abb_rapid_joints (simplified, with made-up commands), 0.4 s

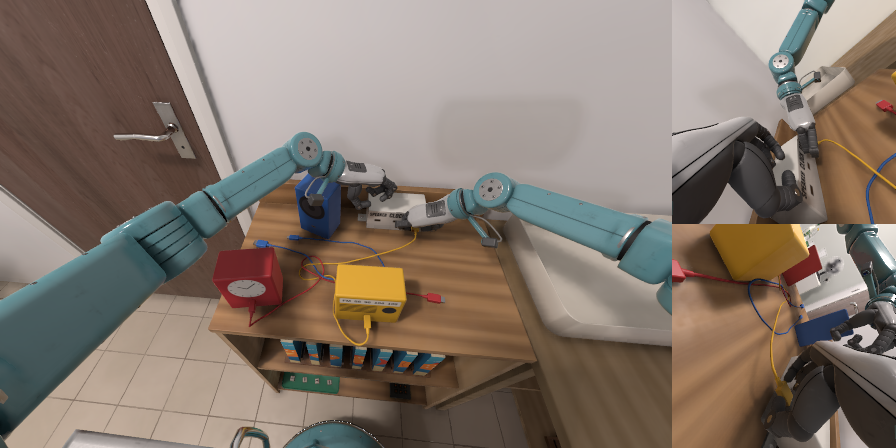R joints 78 36 -90 70 111 -39 -84, 604 -151 30, 39 3 -92, -5 100 1, 14, tips 17 27 107, 17 67 107, 6 44 72. L joints 70 10 -59 56 95 -50 -52, 607 -44 107, 9 -33 -94, -25 90 -34, 10, tips 17 -29 106, 18 -65 108, 6 -43 74. Torso joints 290. Base. Head 6 49. Camera 153 8 542, 66 7 -75, 10 -100 0
T_ROB_R: MoveAbsJ [78.1,35.8,-90.3,70.1,111.2,-38.8,-84.2], v10, fine, tool0;
T_ROB_R: g_MoveTo 13.7;
T_ROB_R: Set_thumb [17.3,26.8,106.8];
T_ROB_R: Set_index [17.3,67.3,107.5];
T_ROB_R: Set_middle [6.2,43.8,71.7];
T_ROB_L: MoveAbsJ [69.6,10.2,-59.5,56.1,94.7,-50.3,-51.7], v10, fine, tool0;
T_ROB_L: g_MoveTo 9.8;
T_ROB_L: Set_thumb [17.4,-29.2,106.1];
T_ROB_L: Set_index [17.7,-64.7,107.7];
T_ROB_L: Set_middle [6.4,-43.3,74.3];
Set_torso [290.0];
Set_base [0.0,0.0,0.0];
Set_head [5.7,48.7];

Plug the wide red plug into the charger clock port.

T_ROB_R: MoveAbsJ [79.5,37.3,-91.3,73.4,109.5,-38.0,-80.2], v40, fine, tool0;
T_ROB_R: g_MoveTo 14.8;
T_ROB_R: Set_thumb [17.3,25.8,105.8];
T_ROB_R: Set_index [17.3,67.3,107.4];
T_ROB_R: Set_middle [6.2,43.9,73.2];
T_ROB_L: MoveAbsJ [69.6,10.3,-59.5,56.3,94.6,-50.2,-51.6], v10, fine, tool0;
T_ROB_L: g_MoveTo 10.0;
T_ROB_L: Set_thumb [17.3,-29.0,106.1];
T_ROB_L: Set_index [17.1,-64.9,107.6];
T_ROB_L: Set_middle [6.4,-43.3,74.5];
Set_base [0.1,0.0,0.0];
Set_head [5.5,48.7];
